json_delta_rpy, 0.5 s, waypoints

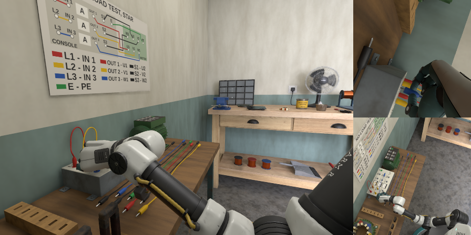R 683 -234 88, 72 -59 -36, 64 77 3, 0, tips 16 36 106, 19 56 108, 7 45 63, -10 44 56, -22 42 51. Base. Camera 258 130 306, 39 -91 -17, -92 -39 -2

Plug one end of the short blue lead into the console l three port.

{"arm": {"position": {"x": -1.1, "y": 1.9, "z": -8.4}, "rotation": {"roll": 0.1, "pitch": 0.3, "yaw": 0.0}, "grip": 0.03, "thumb": {"thumb_x": 0.3, "thumb_y": -3.6, "thumb_z": 0.8}, "index": {"index_x": -0.5, "index_y": 3.3, "index_z": -0.5}, "middle": {"middle_x": 0.0, "middle_y": 0.0, "middle_z": -0.7}, "ring": {"ring_x": -0.1, "ring_y": 0.1, "ring_z": 0.1}, "little": {"little_x": 0.4, "little_y": 0.0, "little_z": 0.0}}}
